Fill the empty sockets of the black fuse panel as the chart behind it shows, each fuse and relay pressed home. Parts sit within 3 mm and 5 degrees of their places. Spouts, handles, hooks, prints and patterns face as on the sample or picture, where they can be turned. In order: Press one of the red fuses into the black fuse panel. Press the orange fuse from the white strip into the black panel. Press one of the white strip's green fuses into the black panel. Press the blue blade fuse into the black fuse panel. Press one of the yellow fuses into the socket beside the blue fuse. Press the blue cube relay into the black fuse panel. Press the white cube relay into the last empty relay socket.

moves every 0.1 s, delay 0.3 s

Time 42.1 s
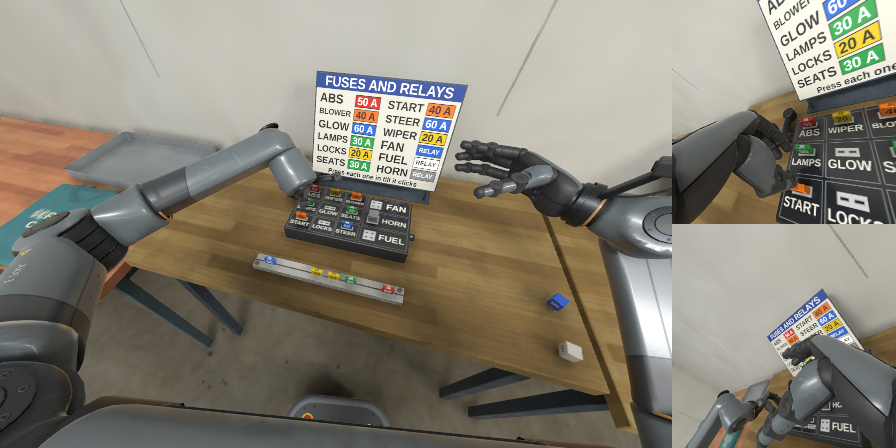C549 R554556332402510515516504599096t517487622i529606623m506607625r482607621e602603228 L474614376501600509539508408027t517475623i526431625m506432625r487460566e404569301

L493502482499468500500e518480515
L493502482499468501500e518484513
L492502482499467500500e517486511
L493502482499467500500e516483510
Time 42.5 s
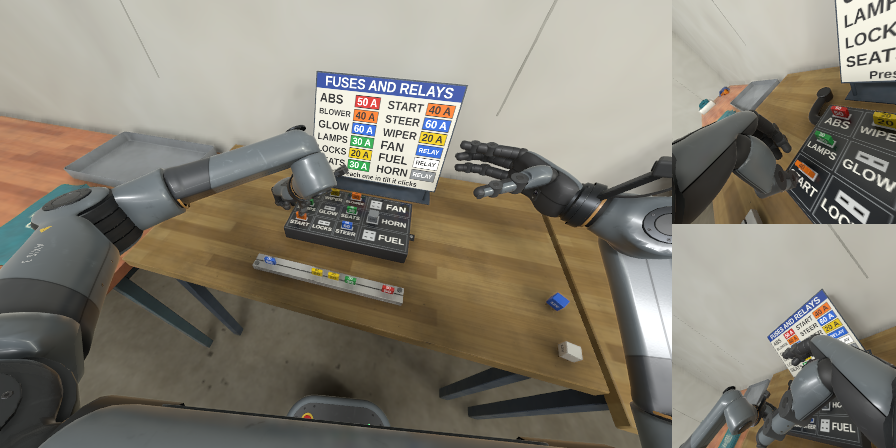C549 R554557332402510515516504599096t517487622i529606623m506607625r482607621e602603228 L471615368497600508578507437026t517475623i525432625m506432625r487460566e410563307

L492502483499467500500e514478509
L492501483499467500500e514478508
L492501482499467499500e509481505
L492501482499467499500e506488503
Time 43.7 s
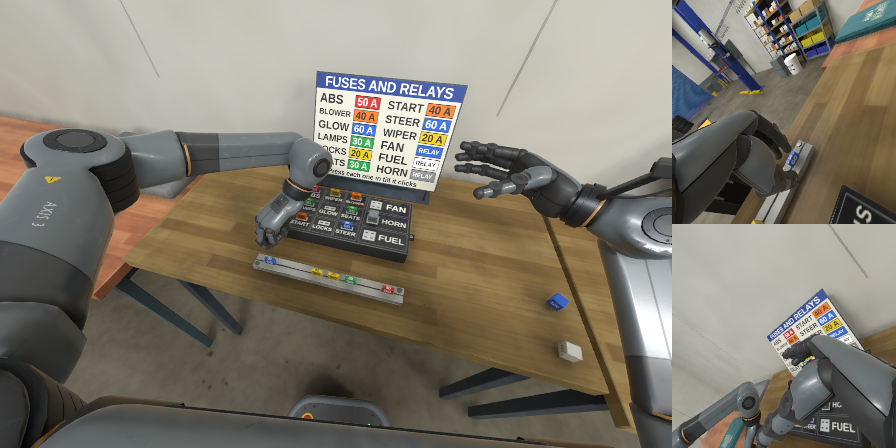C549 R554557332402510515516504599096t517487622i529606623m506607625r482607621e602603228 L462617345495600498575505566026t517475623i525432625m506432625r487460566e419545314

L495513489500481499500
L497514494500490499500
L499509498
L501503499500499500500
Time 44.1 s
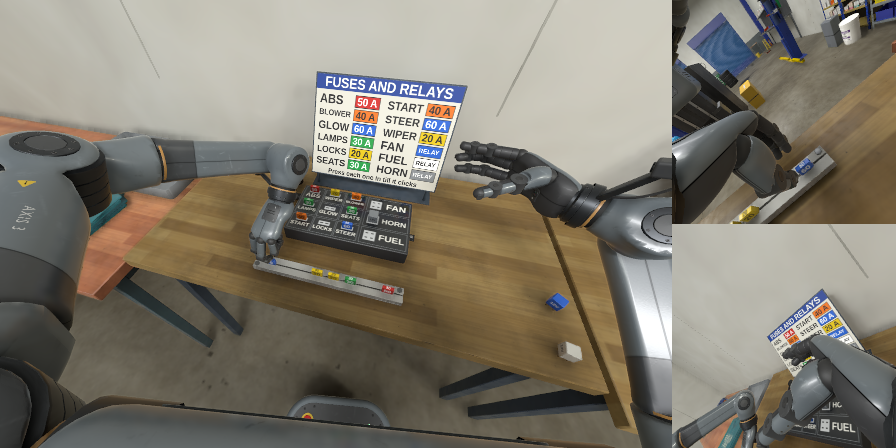C549 R554557332402510515516504599096t517487622i529606623m506607625r482607621e602603228 L458620337497600495535505594026t517475623i525432625m506432625r487460566e412544311

L501500500
hold
hold
hold
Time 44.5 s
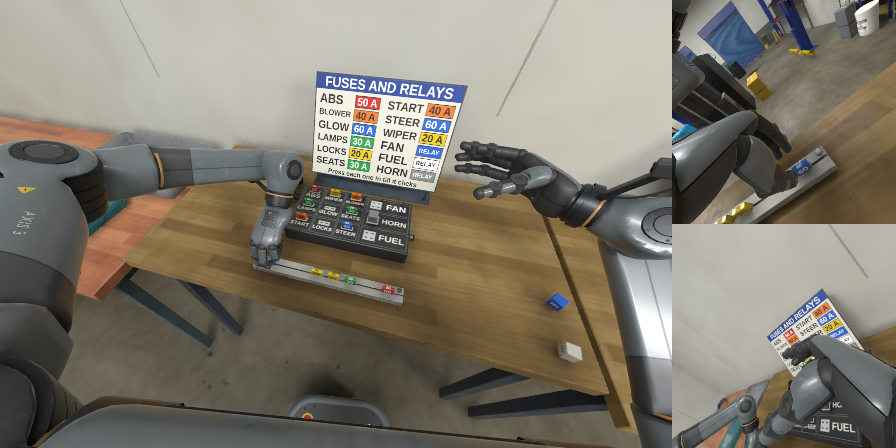C549 R554557332402510515516504599096t517487622i529606623m506607625r482607621e602603227 L458623336498600495529505595026t517475623i525432625m506432625r487460566e410546309

L497511500t500496500i499506500m500505500
L494521500
L494520500t500496500i499506499m500505500
L497513501t500497500i499507499m500505500
L499506500t500497500m500505500
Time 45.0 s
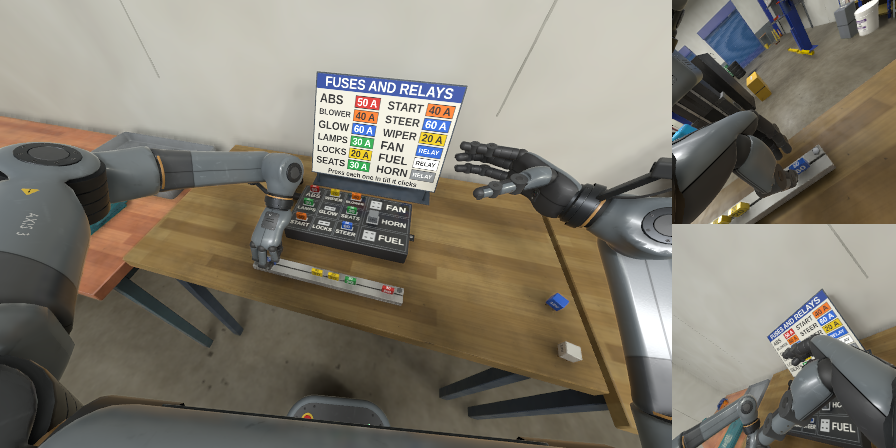C549 R554557332402510515516504599096t517487622i529606623m506607625r482607621e602603228 L457626336498600495529505595022t517473623i525435625m506434625r487460566e410547310

L500502499t500497500m500505500
Lt500496500i500504500m500505500
Lt500496500m500505500
Lt500496500i500504500m500505500
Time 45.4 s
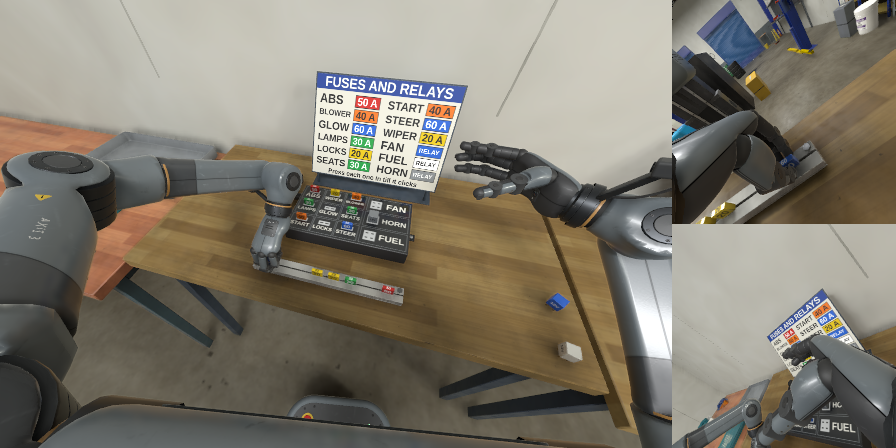C549 R554557332402510515516504599096t517487622i529606623m506607625r482607621e602603227 L456631337498600495529505595012t517470623i525442624m506440625r487460566e410550310

Lt500494498i500503499m500503498
Lt502478491i499510495m500510494r500500498
Lt505465483i499517492m500516490r500500497
Lt506462479i498519490m500518489
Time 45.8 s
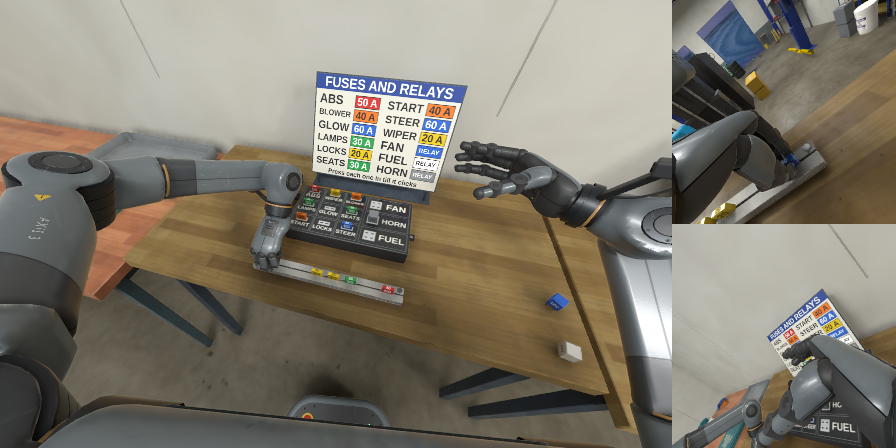C549 R554557332402510515516504599096t517487622i529606623m506607625r482607621e602603227 L456631337498600495529505595006t517467624i524445625m506445625r487460566e410550310

Lt506463480i498520490r500500497
Lm500519489r500500497
hold
L500501500r500500497
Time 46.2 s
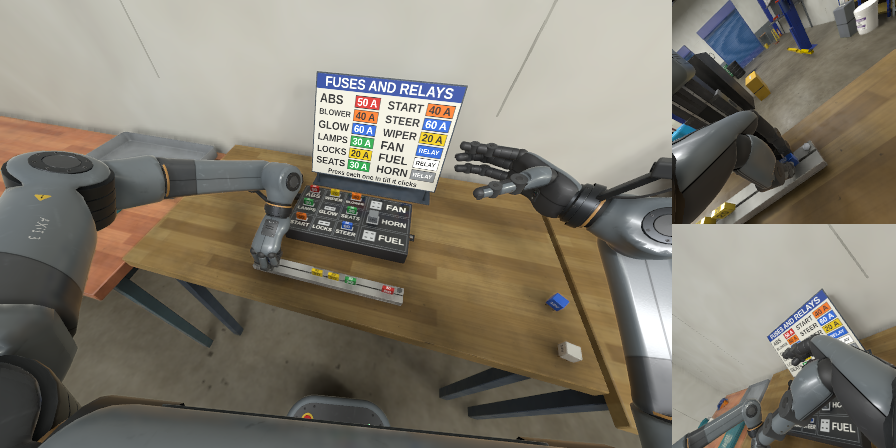C549 R554557332402510515516504599096t517487622i529606623m506607625r482607621e602603227 L456631337498600495529505595002t517464623i524445624m506446624r487460564e410550310

hold
hold
L500493500i498521490r500499498
L500485500
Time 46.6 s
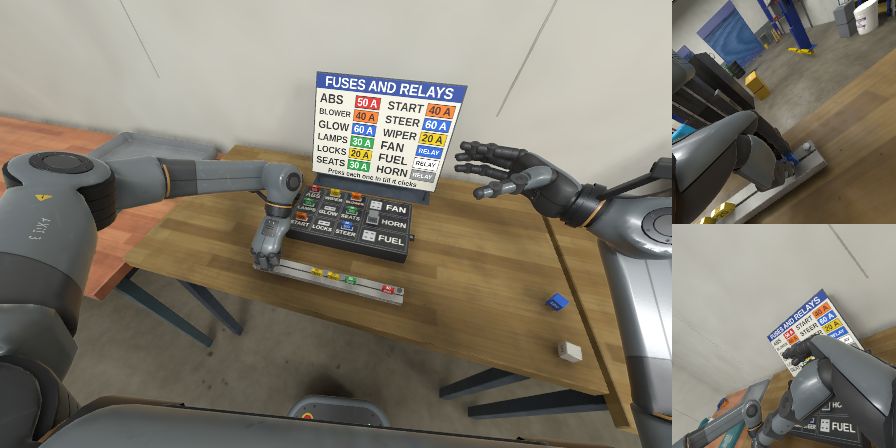C549 R554557332402510515516504599096t517487622i529606623m506607625r482607621e602603227 L456632337498600495529505595002t517464622i524445624m506446624r487460560e410550310

L500475500
L501468501500502499500r500499499
L506468507499513499500
L511474513499525500500e520483510
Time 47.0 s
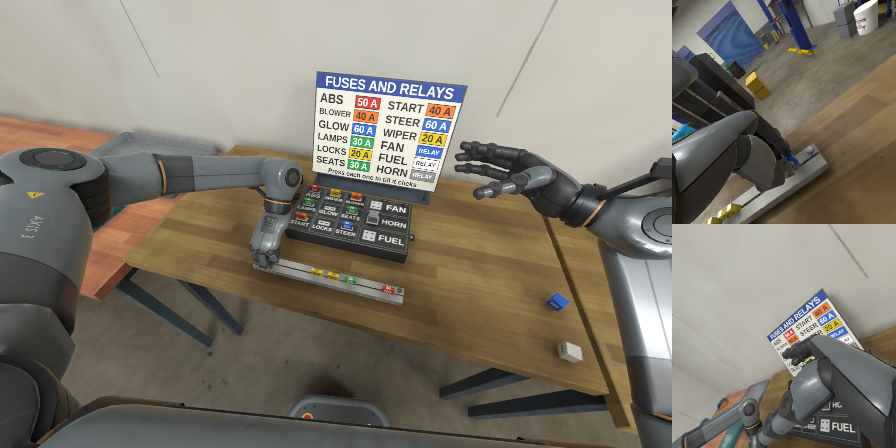C549 R554557332402510515516504599096t517487622i529606623m506607625r482607621e602603227 L456627337498600495530505595002t517464622i524445624m506446624r487459558e410548309

L515483516500530501500e529480513
L515492517500532501500e531476511
L514496517500533500500e530479509
L513497516500532500500e525484506
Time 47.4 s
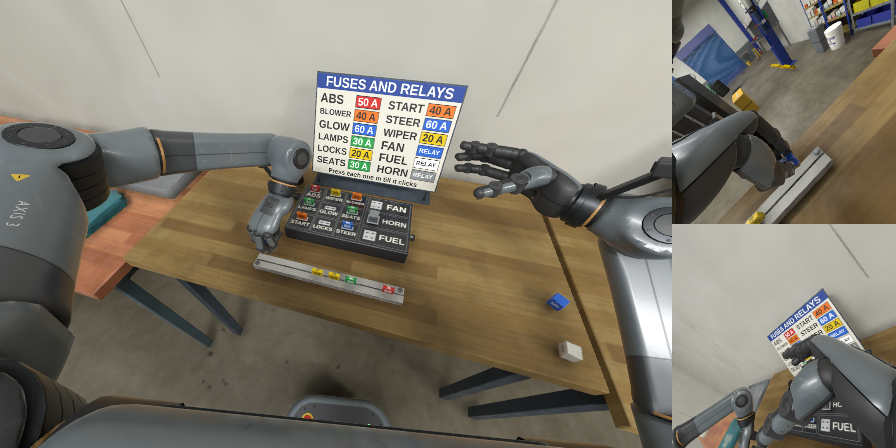C549 R554556332402510515516504599096t517487622i529606623m506607625r482607621e602603228 L459614340498600495553505585002t517464622i524445624m506446624r487458557e413541311

L513498516500532500500e520489504
L514498516500533500500
L514498516500533500500
L514498516500532500500
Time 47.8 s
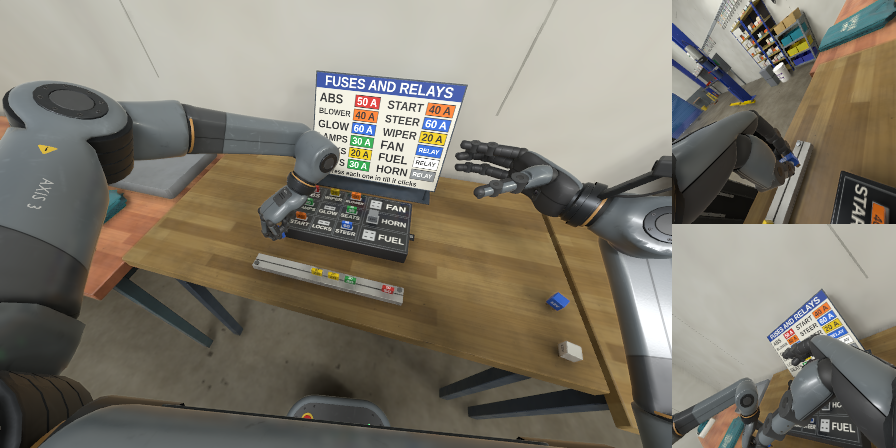C549 R554556332402510515516504599096t517487622i529606623m506607625r482607621e602603228 L465613347496600497586505551002t517464622i524445624m506446624r487458557e425533315

L514498516501532500500
L514498516501532500500
L514498515500532499500
L514498515500532499500
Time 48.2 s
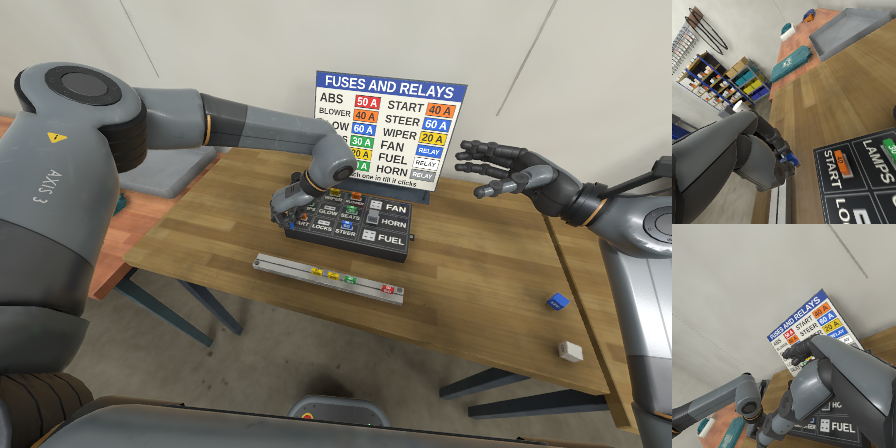C549 R554556332402510515516504599096t517487622i529606623m506607625r482607621e602603228 L471612353495600499599505509002t517464622i524445624m506446624r487458557e431529316

L513498516501532500500
L513499515501532500500e491496497
L514498515501532499500
L513498516501532499500
